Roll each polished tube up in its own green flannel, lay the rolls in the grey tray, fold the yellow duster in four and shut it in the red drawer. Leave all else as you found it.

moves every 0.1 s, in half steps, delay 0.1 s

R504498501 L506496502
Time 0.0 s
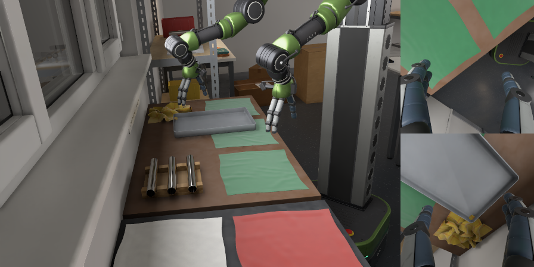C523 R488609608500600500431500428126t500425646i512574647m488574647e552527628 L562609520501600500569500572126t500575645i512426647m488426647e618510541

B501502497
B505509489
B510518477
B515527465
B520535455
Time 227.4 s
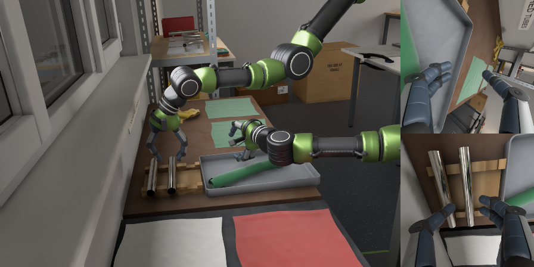C523 R467618489500600500600500503044t500469646i512529647m488530646e567559517 L521620505467564570473423558056t500537645i512464647m488464647e626586430

L513496476461502481500
L513498476459502481500
L513500476457502481500
L515502476457502481500
L515502476455502480500
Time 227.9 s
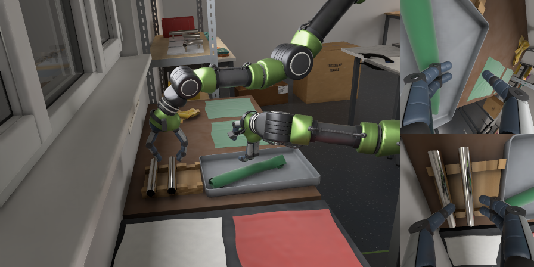C523 R467618489500600500600500503044t500469646i512529647m488530646e567559517 L524621501476582552466443575056t500537645i512464647m488464647e625586431

L515502474455502480500
L513500476455502480500
L513502474457500481500
L513502476457500481500
L515502476457502481500
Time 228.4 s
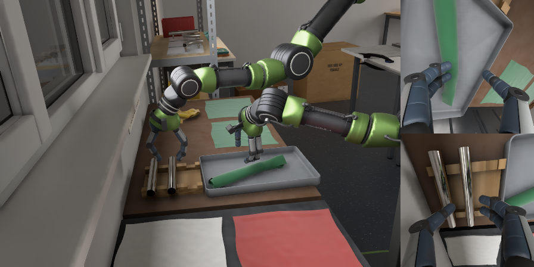C523 R467618489500600500600500503044t500469646i512529647m488530646e567559516 L526622495488596526462472588056t500537645i512464647m488464647e619585433

L513502478459502481500
L513500480463502483500
L511500484470500487500
L508500488480500491500
L506500494488500494500
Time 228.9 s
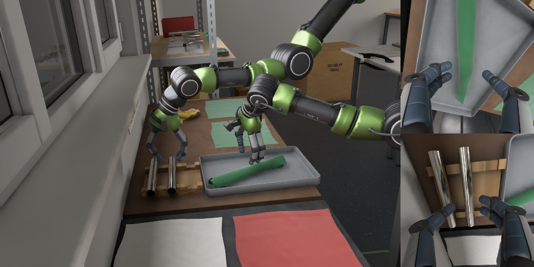C523 R467618489500600500600500503044t500469646i512529647m488530646e567559516 L528622491499600503461497592056t500537645i512464647m488464647e613584437

hold
hold
hold
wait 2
L502502500
L502506500t500496500i500504500m500504500
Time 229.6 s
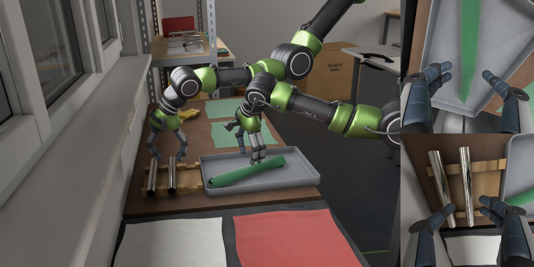C523 R467618489500600500600500503044t500469646i512529647m488530646e567559517 L529623491501600500461500592056t500537645i512464647m488464647e612583438

L500512500t500498500i500502500m500502500
L500518500t500494499i500505499m500505499
L500526500500498502500t500501500i500500499m500501500
L500530500i500499500
L500532500
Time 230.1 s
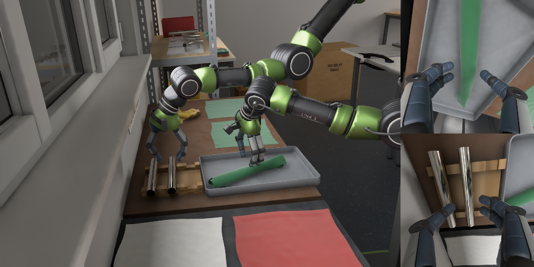C523 R467618489500600500600500503044t500469646i512529647m488530646e567559517 L528627491500600500460500592050t500534645i512467646m488467647e613583438

L500532500m500499500
L500530500
L502530500
L502526500
L502524500
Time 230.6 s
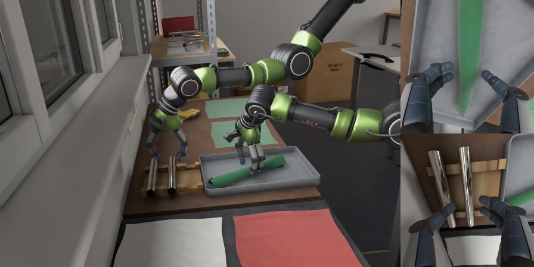C523 R467618489500600500600500503044t500469646i512529647m488530646e567559517 L528633491500600500460500592052t500535645i512466646m488466647e614584437

L502518502
L502512502
hold
L502502500
hold
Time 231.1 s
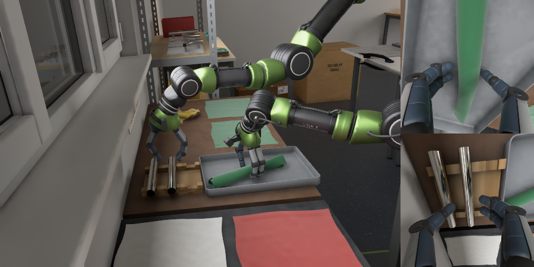C523 R467618489500600500600500503044t500469646i512529647m488530646e567559517 L528635491500600500460500592052t500535645i512466646m488466647e614584437

hold
Lt500495500i500505500m500505500
hold
Li500505500m500505500
Lt500495500i500505500m500505500
Lt500495500i500505500m500505500
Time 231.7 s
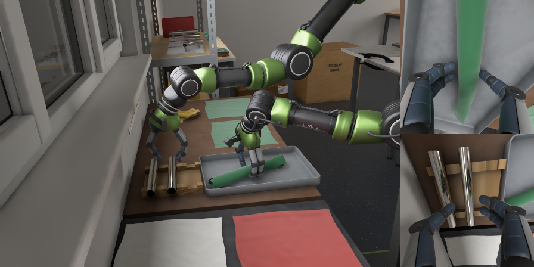C523 R467618489500600500600500503044t500469646i512529647m488530646e567559517 L528635491500600500460500592042t500530645i512471647m488471647e614584437

Lt500495500i500505500m500505500
Lt500495500i500505500m500505500
Lt500495500i500505500m500505500
Lt500495500i500505500m500505500
Lt500495500i500505500m500505500
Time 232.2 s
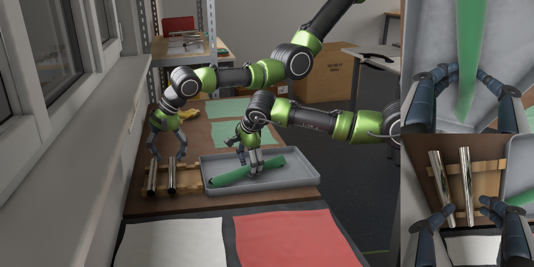C523 R467618489500600500600500503044t500469646i512529647m488530646e567559517 L528635491500600500460500592027t500523645i512478647m488479647e614584437

Lt500495500i500505500m500505500
Lt500495500i500506500m500506500
Lt500499499m500507499
Lt500499499i500507499m500508499
Li500508499m500503499
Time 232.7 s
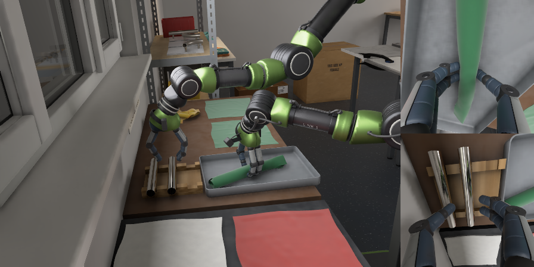C523 R467618489500600500600500503044t500469646i512529647m488530646e567559517 L528635491500600500460500592026t500524646i512480648m488481648e614584437

Lt500498499i500508499
Lt500498499i500508499
Lt500495498i500505497m500506498
Lt500489497i500509496m500509497
Lt500484495i500512495m500512496
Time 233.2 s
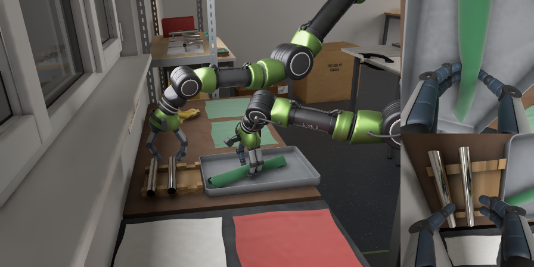C523 R467618489500600500600500503044t500469646i512529647m488530646e567559517 L528635491500600500460500592026t500525646i512482647m488482647e614584437

Lm500513496
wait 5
L502498500
L502496500
L502490498
L504486498
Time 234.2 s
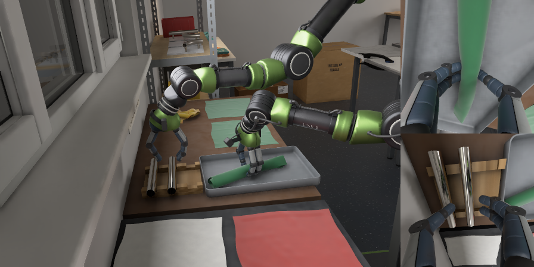C523 R467618489500600500600500503044t500469646i512529647m488530646e567559517 L528635491500600500460500592025t500525646i512482647m488482647e614584437

L504482496
L506480494500504500500
L508482492500508500500
L510482488500516500500
L515488482500522500500
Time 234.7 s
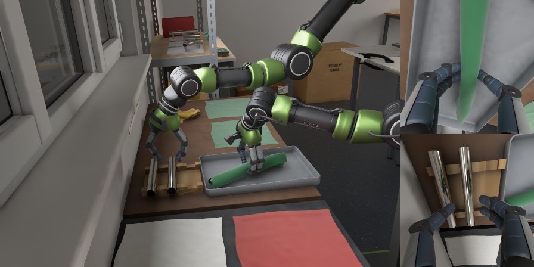C523 R467618489500600500600500503044t500469646i512529647m488530646e567559517 L529632490500600500462500593025t500525646i512482647m488482647e614584437

L517490477500530500500
L521494475500534500500
L521496473500536500500
L521500475500534500500
L517500477500532500500
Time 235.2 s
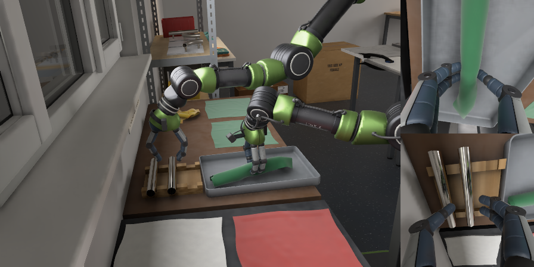C523 R467618489500600500600500503044t500469646i512529647m488530646e567559517 L532631485500600500481500598025t500525646i512482647m488482647e616584435

L513504480500526500500
L511506484500518500500
L508508488500512500500
L506508492
L504506496
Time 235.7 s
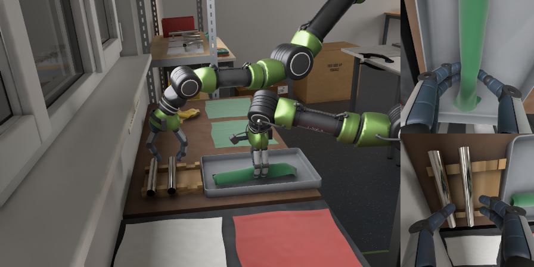C523 R467618489500600500600500503044t500469646i512529647m488530646e567559517 L534633482500600500496500600025t500525646i512482647m488482647e616584434

L502504498
hold
hold
hold
hold
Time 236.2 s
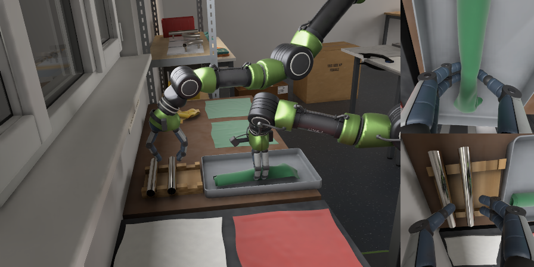C523 R467618489500600500600500503044t500469646i512529647m488530646e567559517 L534634482500600500497500600025t500525646i512482647m488482647e616584434

hold
L502498500
hold
L502500498
hold
L502502498
L502502498
L502502498
L502502498
L502502498
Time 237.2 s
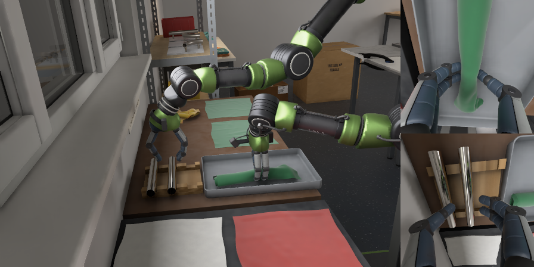C523 R467618489500600500600500503044t500469646i512529647m488530646e567559517 L534634481500600500497500600025t500525646i512482647m488482647e616584434

L502504498
hold
L502504498
hold
L502498500
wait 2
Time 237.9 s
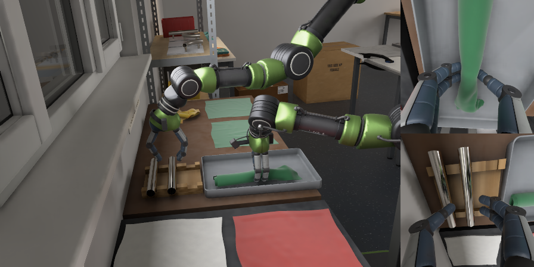C523 R467618489500600500600500503044t500469646i512529647m488530646e567559517 L534635481500600500497500600025t500525646i512482647m488482647e617584434

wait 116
L502498500
L502496502
L502494502
L500492502
L500490504
L500488508
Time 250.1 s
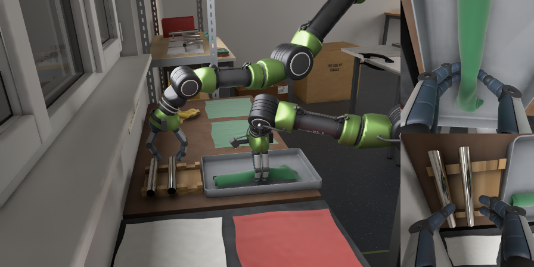C523 R467618489500600500600500503044t500469646i512529647m488530646e567559517 L534634481500600500497500600025t500525646i512482647m488482647e616584434

L498490512
L498492514
L495494516500502502500
L495496518
L493496520500504500500
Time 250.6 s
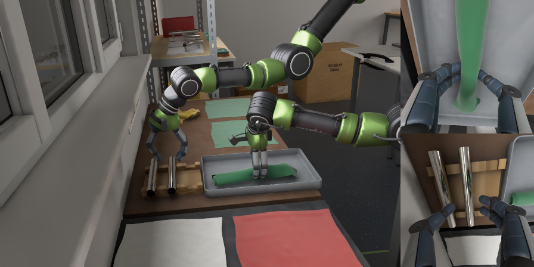C523 R467618489500600500600500503044t500469646i512529647m488530646e567559517 L533633484500600500497500600025t500525646i512482647m488482647e615584435

L495498522
L495498522500504500500
L495498522
L493496520
L493498520500502500500
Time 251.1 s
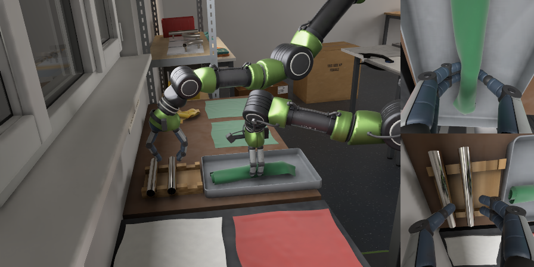C523 R467618489500600500600500503044t500469646i512529647m488530646e567559517 L532633488500600500499500600025t500525646i512482647m488482647e612583437

L495498518
L495500518500502500500
L498500514
L498504510500502502500
L500506506
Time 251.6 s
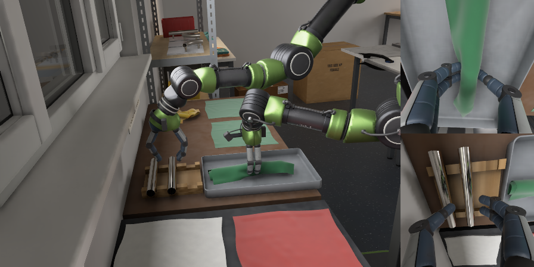C523 R467618489500600500600500503044t500469646i512529647m488530646e567559517 L531634491500600500500500600025t500525646i512482647m488482647e610583438

L500506502
L502504500
L502502500
hold
L502500500
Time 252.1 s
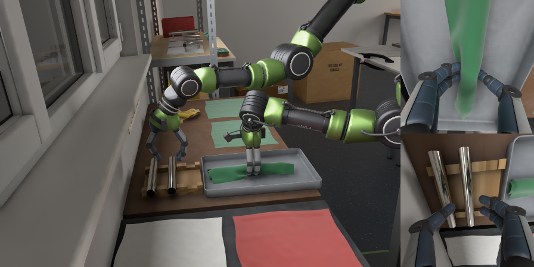C523 R467618489500600500600500503044t500469646i512529647m488530646e567559517 L530635491499600500501500600025t500525646i512482647m488482648e610583438

hold
hold
hold
hold
L502500500
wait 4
L502498500
hold
L502494502
L502492504
L502488506
L502484506
L502484506
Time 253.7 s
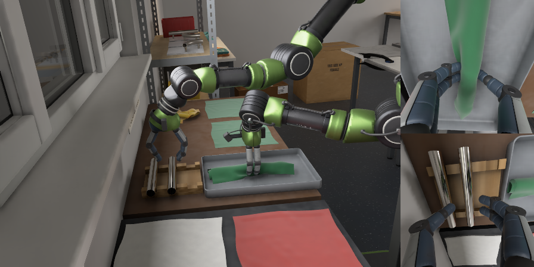C523 R467618489500600500600500503044t500469646i512529647m488530646e567559517 L530634492499600500501500600025t500525646i512482647m488482647e610582439

L502484506
L502486506
L502488506
L502492502
hold
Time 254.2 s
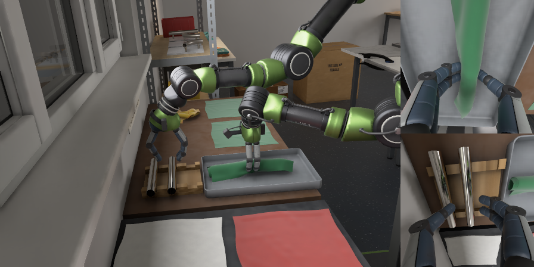C523 R467618489500600500600500503044t500469646i512529647m488530646e567559517 L530632493499600500501500600025t500525646i512482647m488482647e609582439

L502500496
L502504494
L502506492
L502506492
L502506490
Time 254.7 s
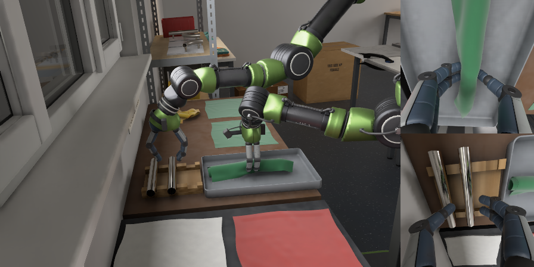C523 R467618489500600500600500503044t500469646i512529647m488530646e567559517 L530633492499600500501500600025t500525646i512482647m488482647e610582439

L502506490
L502506490
L502504490
L502504490
L502504492
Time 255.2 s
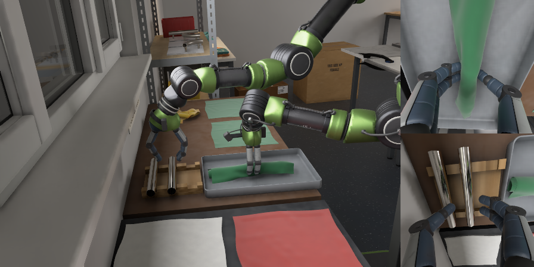C523 R467618489500600500600500503044t500469646i512529647m488530646e567559517 L531634490499600500501500600025t500525646i512482647m488482647e610583438

L502504492
L502504494
hold
hold
L502500498
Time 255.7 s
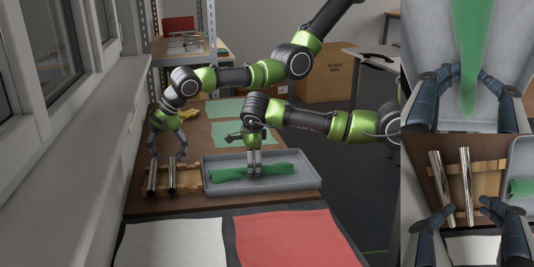C523 R467618489500600500600500503044t500469646i512529647m488530646e567559517 L531635489499600500501500600025t500525646i512482647m488482647e611583437

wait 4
L502502500m500512496
Lt500491497i500504497m500505497
Lt500501499i500494499m500494499
Lt500506500i500488500m500488499
Lt500508500i500488500m500488499
Lm500491500
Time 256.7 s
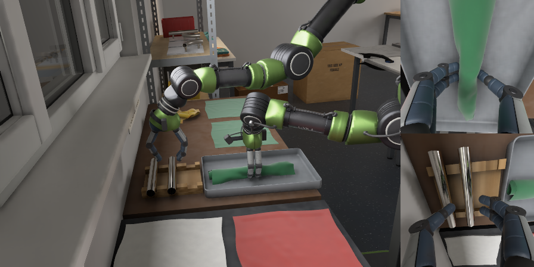C523 R467618489500600500600500503044t500469646i512529647m488530646e567559517 L531635489499600500501500600041t500530645i512472647m488472646e611583437

Lt500503500i500497500m500497500
hold
Rt500501500m500499500 L502496500t500499500
R502500500 L502494500
R502502500 L502490500
R502504500 L502484500
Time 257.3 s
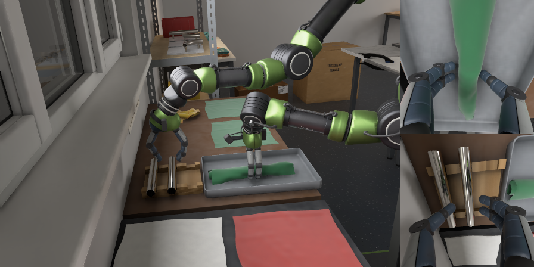C523 R467618489500600500600500503043t500470646i512529647m488529646e567559516 L531635489499600500501500600044t500531645i512470647m488470646e611583437

R502506500 L502476500
R502508500 L502470500
R502510500 L502466500
R502510500 L500462500
R504512500 L502462498
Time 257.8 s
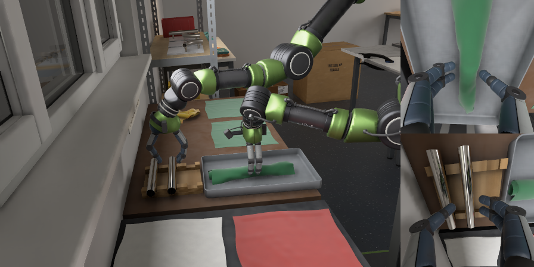C523 R467620489500600500600500503043t500470646i512529647m488529646e567558516 L531630489499600500501500600044t500531645i512470647m488470646e611583438

R504512500 L504464492500496498500
R504512500 L511468482500490498500t500496500i500505500m500505500
R502512500 L517474467500480500500
R502512500 L526478453500472500500t500496500i500505500
R502510500 L534484437500462500500t500496500i500505500m500504500
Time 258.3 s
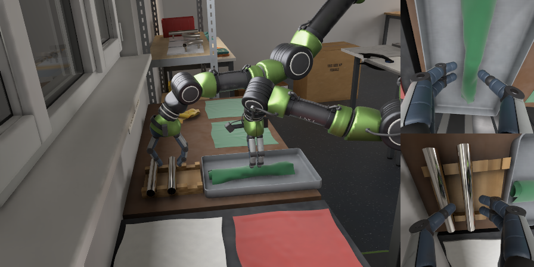C523 R467622489500600500600500503043t500470646i512529647m488529646e567558516 L533624485500600500493500600036t500527645i512475647m488474646e614584436

R502512500 L539488425500456500500t500496500m500504500
R502510500 L541490419500452500500t500499500i500501500m500501500
R502512500 L541492415498450500500t500496499i500504499m500503499
R502512502 L541492415498450500500t500501500i500501500m500499500
R502512502 L543492415498450498500t500496499i500504499m500503499
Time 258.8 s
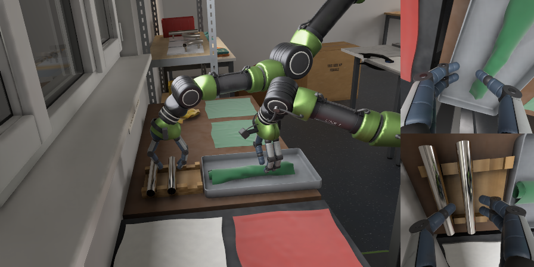C523 R467625488500600500600500503043t500470646i512529647m488529646e566558516 L540622469500600500462500593028t500523645i512479646m488478646e628586429

R502512502 L543490417500450500500t500492498i500506499m500506499
R502512500 L543490417500450500500t500488497i500509498m500509498
R504512500 L543492415500450500500t500502501i500497501m500499501
R502510500 L543492415500450500500i500495501
R502510500 L543492415498450500500
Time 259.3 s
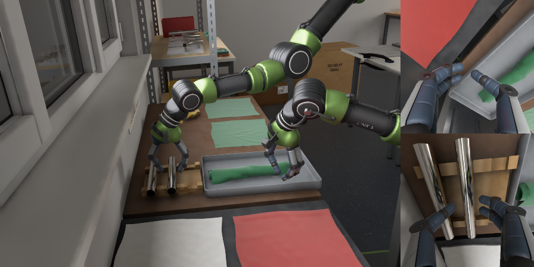C523 R467628489500600500600500503043t500470646i512529647m488529646e566557516 L548620453500600501434500575021t500519644i512481646m488481646e642586426

R502512500 L543492417498450500500
R502512502 L543492417498450500500
R502512502 L541492417498450500500
R502512502 L543492415498450498500
R504512500 L541492417500450500500
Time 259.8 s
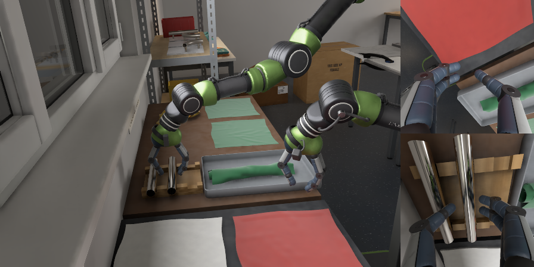C523 R467630489500600500600500503043t500470646i512529647m488529646e565556516 L555619437500600501413500549027t500522645i512479646m488479646e655584427

R502510500 L539492425500454500500
R504510500 L534492435498460500500
L526494451498470500500
R502504502 L519496465498478500500
hold
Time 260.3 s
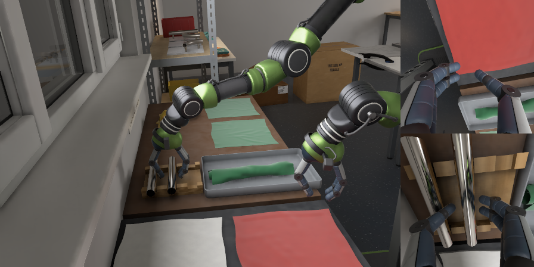C523 R467632488500600500600500503043t500470646i512529647m488529646e565556516 L561618425500600501403500525027t500522645i512479646m488479646e662582431

hold
hold
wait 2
Rt500505500i500495500m500496500
hold
Rt500505500i500495500m500496500
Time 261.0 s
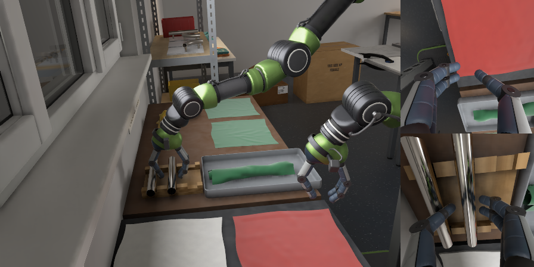C523 R467633489500600500600500503039t500472646i512528647m488528646e565556516 L562618423500600500403500522027t500522645i512479646m488479646e662582432

Rt500505500i500495500m500496500
Rt500505500i500495500m500496500
Rt500505500i500495500m500496500
Rt500505500i500498500m500496500
Rt500505500i500501500m500496500
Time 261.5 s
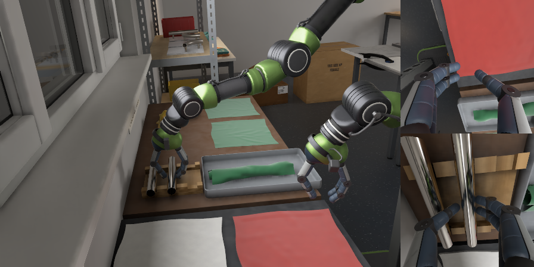C523 R467633489500600500600500503025t500479646i512521647m488522646e565556516 L562618423500600500403500522027t500522645i512479646m488479646e662582432

Rt500505500i500501500m500496500
Rt500504498i500496499m500498499
Rt500509496i500491498m500493498
Rt500514494i500487496m500488496
Rt500515494i500487496m500487496
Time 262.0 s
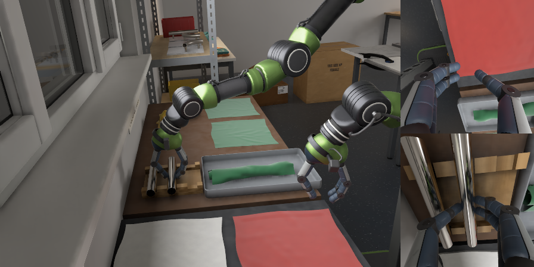C523 R467633489500600500600500503020t500483645i512520647m488521646e565556516 L562618423500600500403500522027t500522645i512479646m488479646e662582432

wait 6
R502496502
hold
hold
R502492502
R502488500
R502480500
R502474500
R504466500
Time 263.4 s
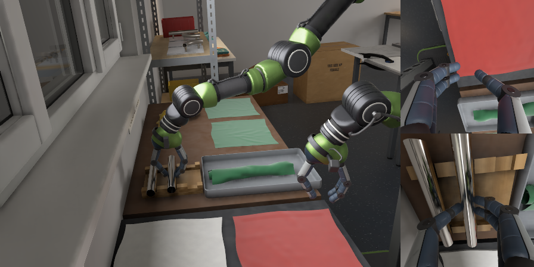C523 R467630489500600500600500503020t500483645i512520647m488520646e565557516 L562618423500600500403500522027t500522645i512479646m488479646e662582432

R504460500
R510456496
R518458491
R537462483
R553468474
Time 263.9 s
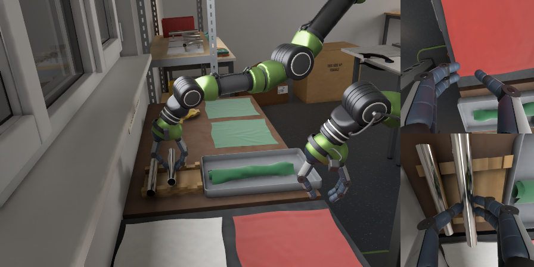C523 R469624487500600500600500503020t500483645i512520647m488520646e569560516 L562618423500600500403500522027t500522645i512479646m488479646e662582432

R571472462
R586478455
R594480451
R596482449
R596482447
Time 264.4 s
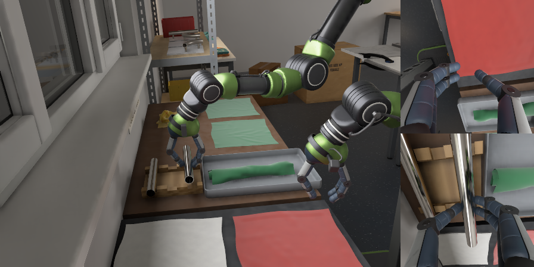C523 R484619479499600500600501503020t500483645i512520647m488520646e581569515 L562618423500600500403500522027t500522645i512479646m488479646e662582432

R596482447
R590484451
R581484459i500487496m500487496
R563488468
R545490478
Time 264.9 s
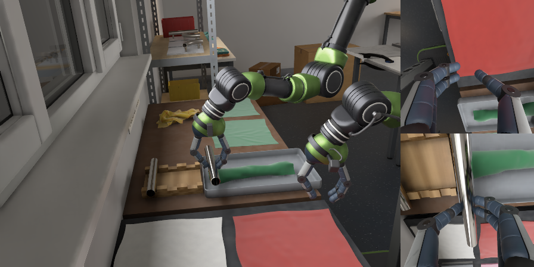C523 R501616470500600500600500503020t500483645i512520647m488520646e592575514 L562618423500600500403500522027t500522645i512479646m488479646e662582432

R528494487
hold
hold
hold
hold
hold
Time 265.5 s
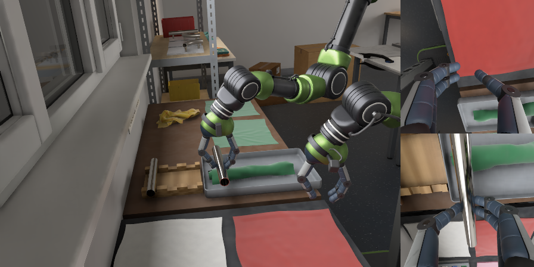C523 R504616468500600500600500503020t500483645i512520647m488520646e594576514 L562618423500600500403500522027t500522645i512479646m488479646e662582432

B500496500
B500488500
B500479500
B500471500
B499462500
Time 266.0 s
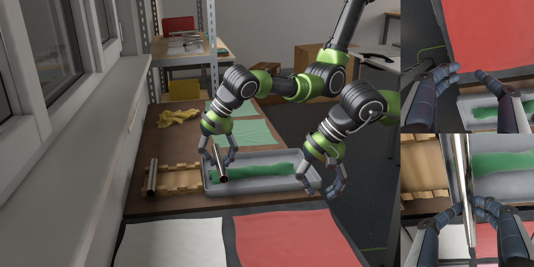C523 R504616475500600500600500503020t500483645i512520647m488520646e593576522 L561618430500600501403500522027t500522645i512479646m488479646e662582439

B499455500
B499448500
B500443500
B500438500
L502498502 B499434500
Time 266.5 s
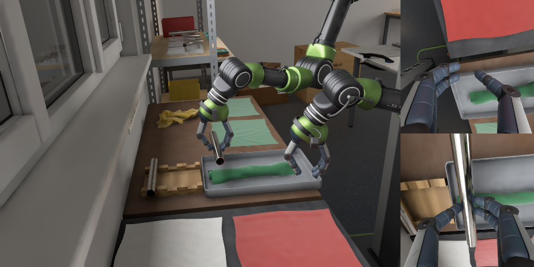C523 R503616507500600500600500503020t500483645i512520647m488520646e593576550 L561618462500600500403500522027t500522645i512479646m488479646e661582467

B499430500
B499428500
B499427499
B499427499
Rt500513495m500487495 B500428500
